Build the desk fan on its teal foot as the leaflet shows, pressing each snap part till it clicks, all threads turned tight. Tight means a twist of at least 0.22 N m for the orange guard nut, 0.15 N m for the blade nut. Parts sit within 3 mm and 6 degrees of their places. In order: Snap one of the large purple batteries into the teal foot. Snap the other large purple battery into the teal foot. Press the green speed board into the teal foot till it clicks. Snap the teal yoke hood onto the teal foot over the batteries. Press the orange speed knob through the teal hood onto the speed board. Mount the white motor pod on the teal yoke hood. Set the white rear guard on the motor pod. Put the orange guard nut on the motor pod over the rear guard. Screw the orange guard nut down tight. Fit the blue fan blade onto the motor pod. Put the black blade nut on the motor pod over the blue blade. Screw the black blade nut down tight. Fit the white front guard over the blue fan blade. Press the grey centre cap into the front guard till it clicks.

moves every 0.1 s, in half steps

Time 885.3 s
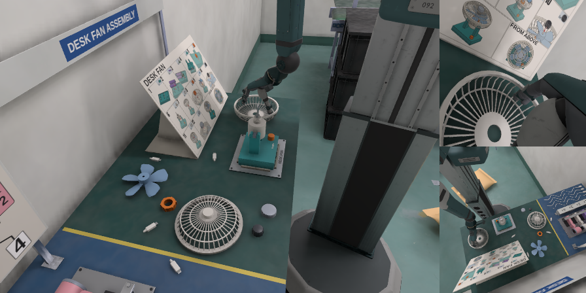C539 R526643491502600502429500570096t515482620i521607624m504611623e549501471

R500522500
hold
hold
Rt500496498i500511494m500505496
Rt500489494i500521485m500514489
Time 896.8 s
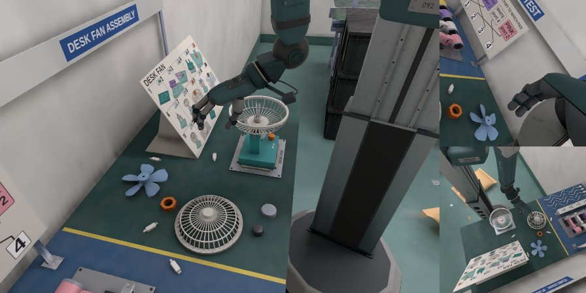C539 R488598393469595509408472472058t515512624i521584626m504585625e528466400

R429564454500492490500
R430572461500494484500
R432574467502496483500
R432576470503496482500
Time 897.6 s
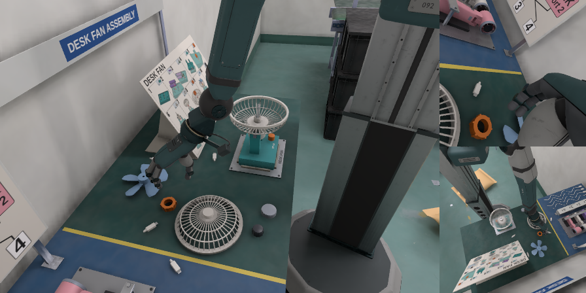C539 R460630379493599512406497465060t515509624i521584626m504585625e523494393

R462542485502498490500
R481522492
R495506497
hold
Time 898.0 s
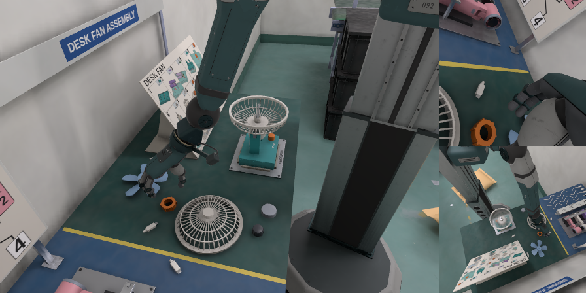C539 R457634377496599512407501464060t515509624i521584626m504585625e524502392

hold
R497520500496506498500
R495540497493508498500
R495548497494506499500
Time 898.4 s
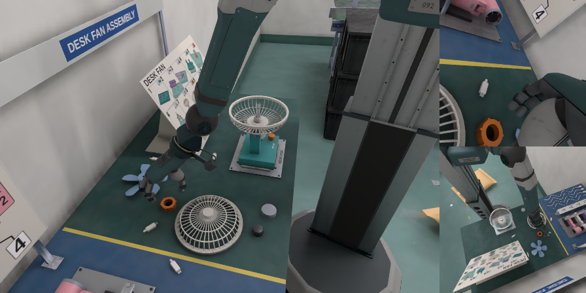C539 R456639376497599510405501467060t515509624i521584626m504585625e524507392

R496546498
R500540500
R501534502
R500520500
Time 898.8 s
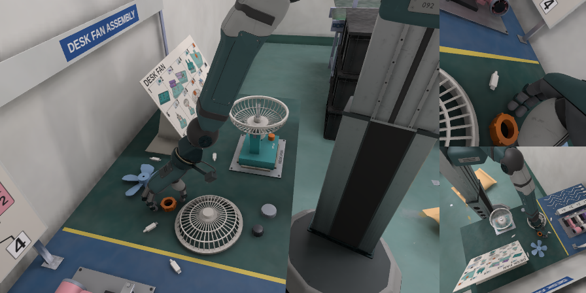C539 R456647376497600509405500468060t515509624i521584626m504585625e526517393

hold
hold
hold
Rt500512500i500488500m500488500
hold
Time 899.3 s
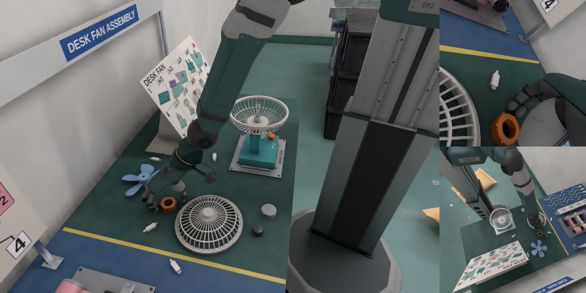C539 R456648376497600509405500468055t515512625i521582626m504582625e526518393

Rt500512500i500488500m500488500
Rt500505500m500495500
Rt500498500i500499500m500495500
Rt500505499i500496499m500499499
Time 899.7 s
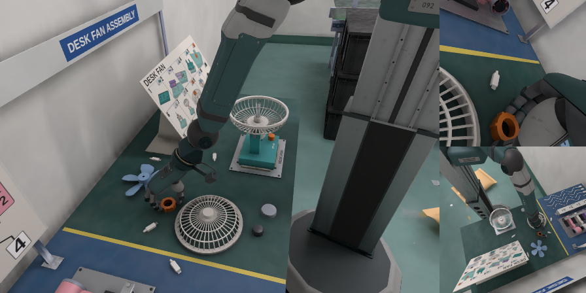C539 R456648376497600509405500468038t515519625i521572626m504572626e526518393

Rt501512498i500492498m500498499
Rt501517496i499490497m500497498
Rm500496499
Rt501516497i499489498m500494499
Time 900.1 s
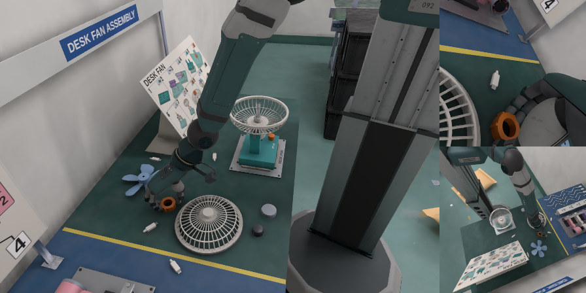C539 R456648376497600509405500468035t515521624i521571625m504572625e526518393

R500492500
R500476500i500488498
R500464500
R500458500499502498500
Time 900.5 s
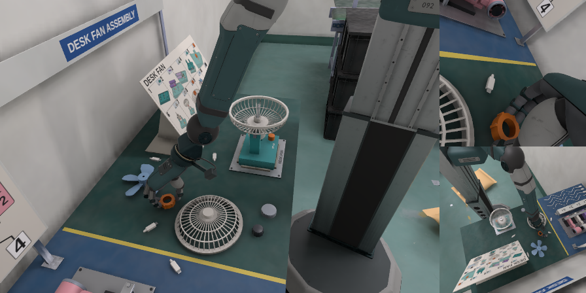C539 R456643376497600509405500468035t515520624i521571626m504571625e525513393

R500466500
R500482500500500500500
hold
hold
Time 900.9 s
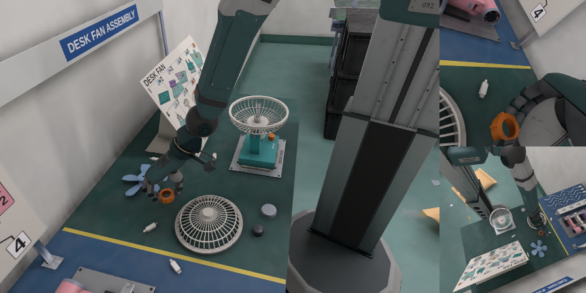C539 R456639376497600509405500469035t515520624i521571626m504571625e524508392

hold
R511478514500502500500
R523452525500504500500
R533434535500506500500
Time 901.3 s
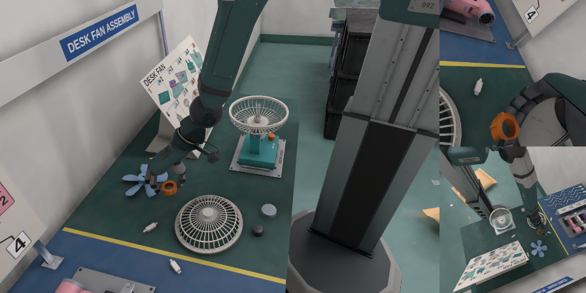C539 R459632380497600509404500471035t515520624i521571626m504571625e523501393

R540426543502506499500
R543422547502508499500
R546424550500510497500
R550430555500510497500
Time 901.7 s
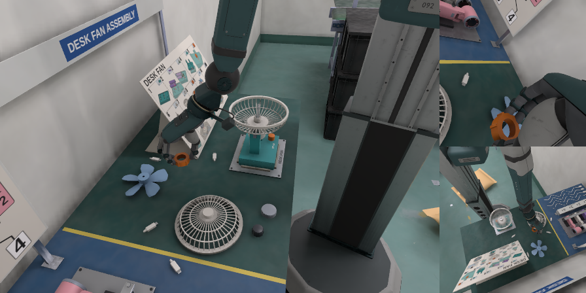C539 R469616390498600509403500476035t515520624i521570626m504571625e524481398

R555436561502512499500
R560446565500512500500
R561452569500514500500
R562456571500516497500
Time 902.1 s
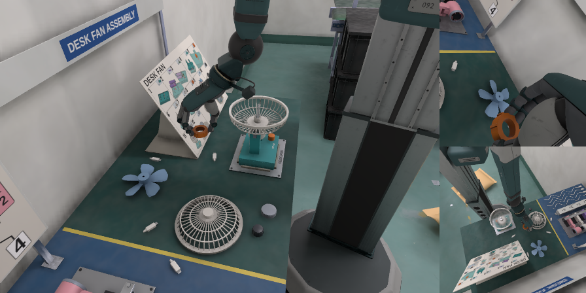C539 R481604404498600509401499486035t515520624i521570626m504571625e527466406

R563460572500516497500
R563462572502516499500
R565462574502518499500
R565462574500520500500
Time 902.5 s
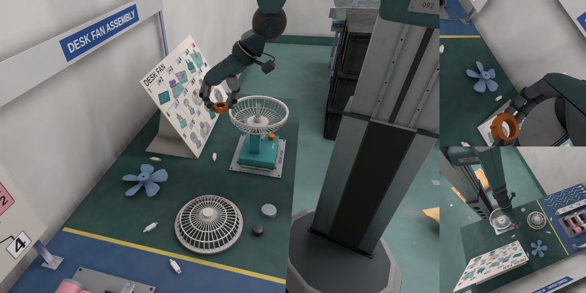C539 R493596417500600509400500497035t515520624i521570626m504571625e533456416

R565462574500520500500t502517496
R562464571502520499500
R558466566500520497500
R550472555500518497500
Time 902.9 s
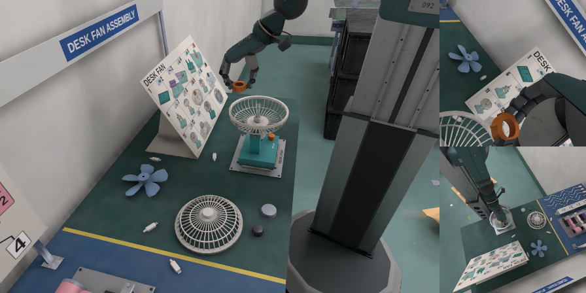C539 R508587433501600509401500514035t515521624i521571626m504571626e540448426

R537480542500514500500
R520490525
hold
hold
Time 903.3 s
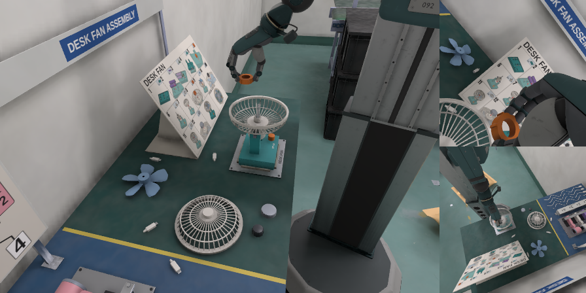C539 R511586437502600509402500519035t515521624i521571626m504571626e543445429

hold
hold
R501500502500500500500
B501500509
B502500524
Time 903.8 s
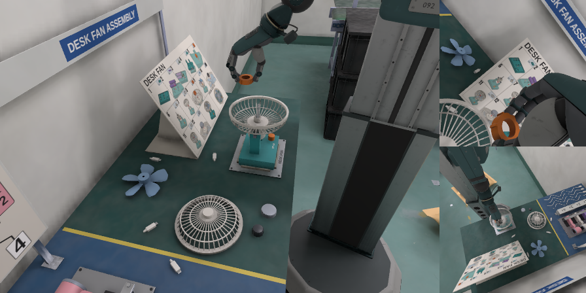C539 R511586435501600509401500517035t515521624i521571626m504571626e543445429

R499500498 B502500542
R500500497 B503500555
B504500564
R500500497 B504500567
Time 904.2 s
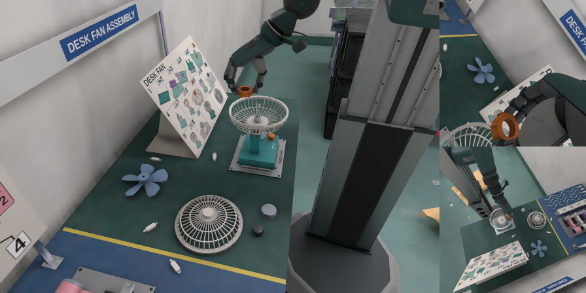C539 R510586416500600509400500500035t515521624i521571626m504571626e542445416

B504500566
B504500561
B503500550
B502500536
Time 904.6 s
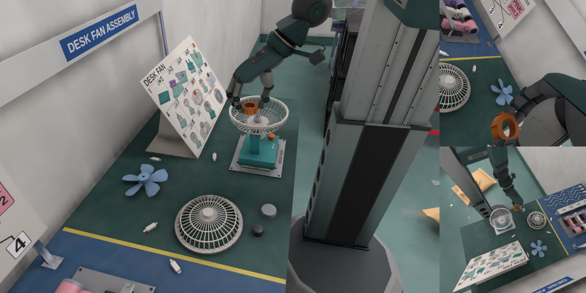C539 R512586397498600509401500483035t515521624i521571626m504571626e543445402

R500500503 B501500519
hold
R498500501
hold
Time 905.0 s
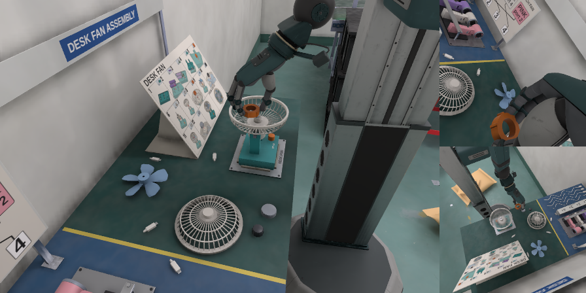C539 R512586395498600509402500481035t515521624i521571626m504571626e544445399

hold
R501502504500502500500
R507508528500508500500
R514518556500514500500
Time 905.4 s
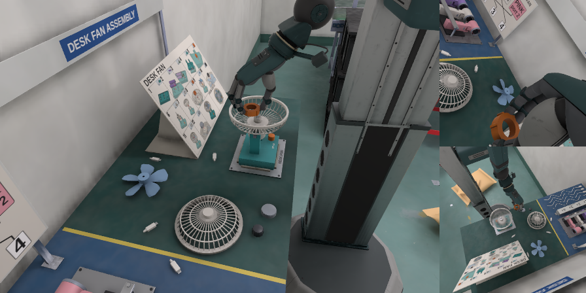C539 R513587399499600509401500485035t515521624i521571626m504571626e543446401

R520526579501522502500
R523530595501526502500
R524530599501528502500
R523528595501526502500
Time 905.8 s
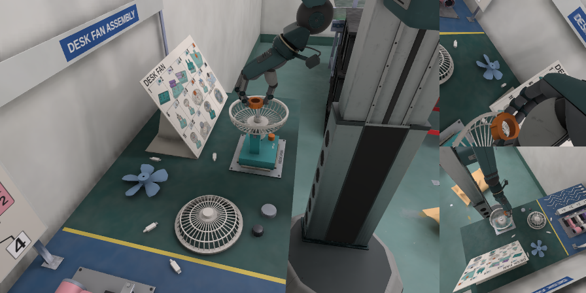C539 R517593418500600510400499505035t515521624i521571626m504571626e539452415

R520524579503522500500
R515518560503516500500
R509510536502510499500
R504502515500504500500
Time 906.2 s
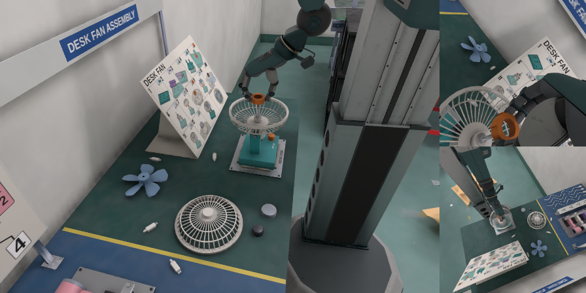C539 R520597428501599510401499515035t515521624i521571626m504571626e539456425

hold
hold
hold
hold
R501504502
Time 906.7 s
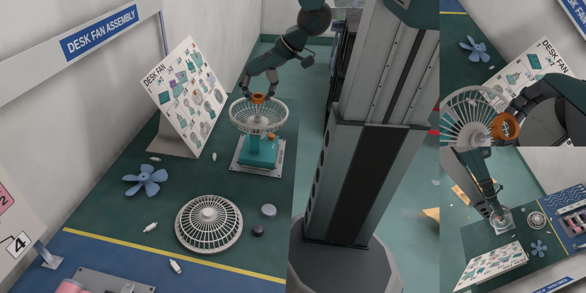C539 R520597429500599511401499515035t515521624i521571626m504571626e539456425

R503508500
R503512500500500500500
R500514500t501516497i499489497m501494498
R500516500
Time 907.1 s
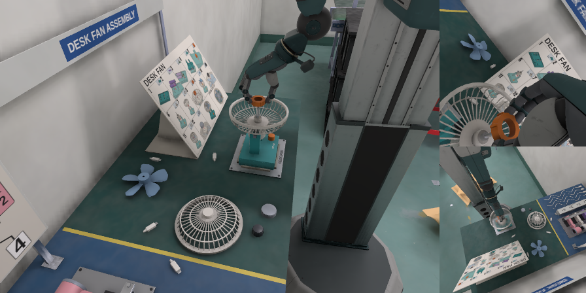C539 R520599429500599511401499515035t515520624i521571625m504571625e538459426

R500518500
R500526500
R500532500
R500536500
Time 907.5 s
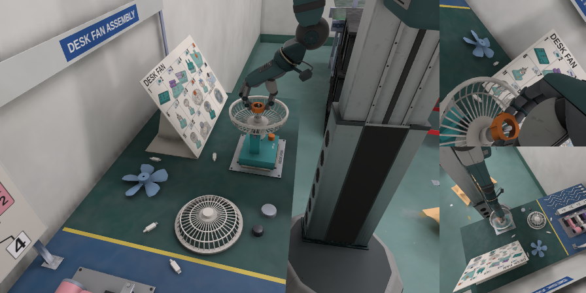C539 R520605429500599511401499515035t515520624i521570625m504570625e535465427

R500536500
R500526500
R500514500
R502510499
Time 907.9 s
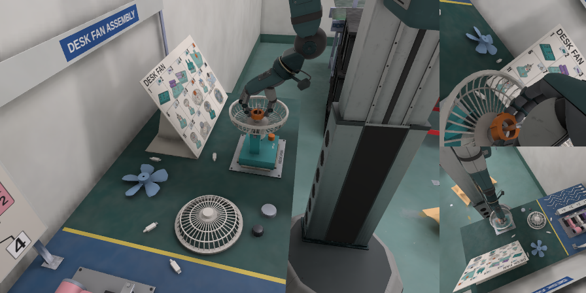C539 R520610429500599511401499515035t515520624i521570625m504570625e533471427

R503510500
R500508500
R500508500
hold
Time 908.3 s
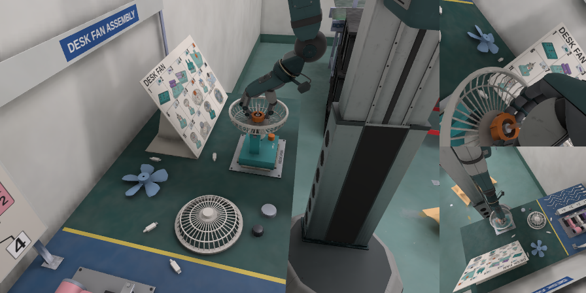C539 R520612429501599511401499515035t515520624i521570625m504570625e533473427

R498502501
hold
hold
R499500506480532511500
R502500509461562521500
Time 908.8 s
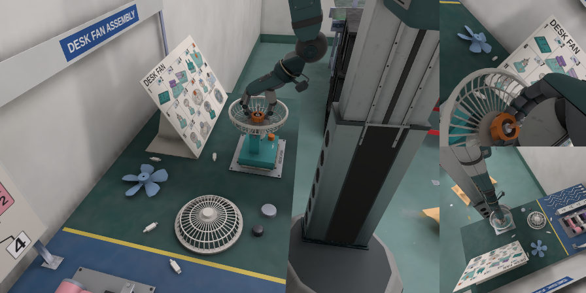C539 R520612429496600501405496531035t515520624i521570625m504570625e533474428

R505500509454572532500
R508502509454570542500
R511502507456566556500
R512504506459556561500
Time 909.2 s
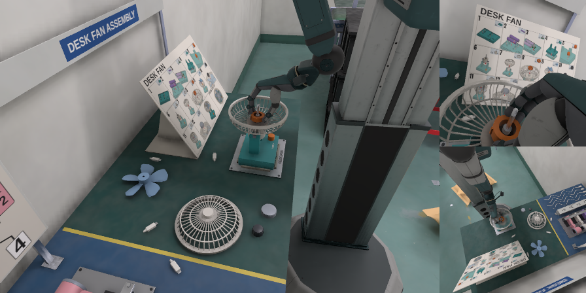C539 R521612429458588477435488575035t514520624i521570625m504570625e532486433

R508502504476534543500
R503502503491512518500t503518496i499493498
Ri499496499
hold
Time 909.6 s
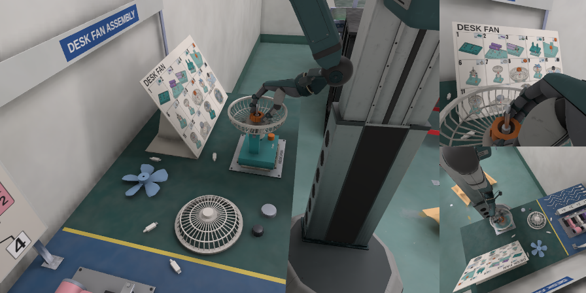C539 R521612429445580476444487582033t515521624i521566624m504571625e532496435

hold
R500500500t502516497
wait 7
Rt501516497
Rt500508499i500498500m500497499
Rt500499500i500501500m500501500
Rt500498500i500503500m500503500
Rt500496500i500505500m500504500
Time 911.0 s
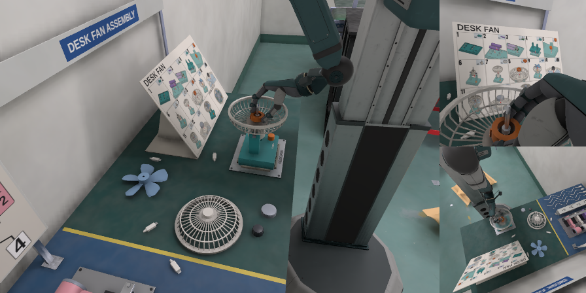C539 R521611429445580476444486582036t515518625i521567624m504572625e532496435

Rt501495500i500510501m500506500
Ri500509501
Rt500499500
hold
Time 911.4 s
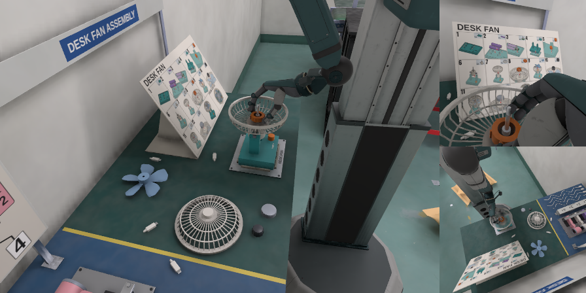C539 R521612430445580476444487582048t516514625i521577625m504578625e532496435

R496498498512486480500i500501500
R489498499529462453500
R486498496540444442500t500501500
R489498493544434446500
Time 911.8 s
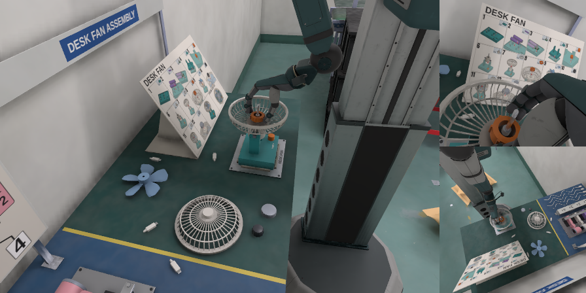C539 R520612429474595482423490563048t515515625i521578625m504578625e532482432

R494500492548428458500
R495502491550426473500
R498504488553426486500
R503504487559428496500
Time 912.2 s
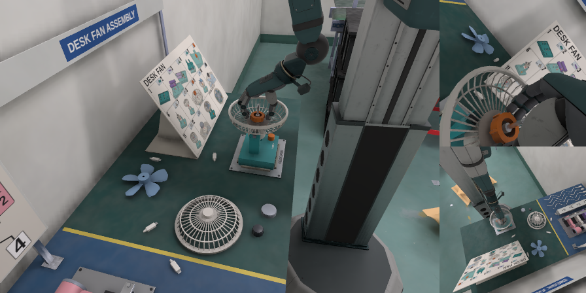C539 R520613429497599514401495511048t515515625i521578625m504578625e532475427

R506506488563430508500
R507508489569434519500
R508508491554452518500
R505504496526478510500
